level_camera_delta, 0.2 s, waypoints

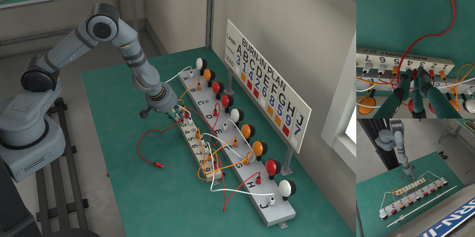R -14 1042 1115, 36 89 27, -91 26 32, 17. Base. Camera 1945, -1 68 73, 100 2 0

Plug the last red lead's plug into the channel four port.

R540520510461461488491 B500500500
